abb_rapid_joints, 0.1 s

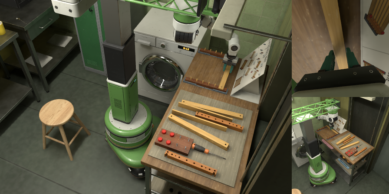R joints -101 76 119 82 -79 -60 102, 577 387 903, 0 0 -100, 100 0 0, 38. Torso joints 605. Base. Camera 673 -1287 2311, -28 62 -73, 91 40 -1
MoveAbsJ [-100.7,76.0,119.2,81.9,-78.6,-59.8,102.2], vmax, fine, tool0;
g_MoveTo 37.9;
Set_torso [604.9];
Set_base [0.0,0.0,0.0];

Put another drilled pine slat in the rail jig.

MoveAbsJ [-101.2,77.3,118.5,83.6,-79.2,-60.8,101.6], vmax, fine, tool0;
g_MoveTo 43.9;
Set_base [0.0,0.2,0.0];
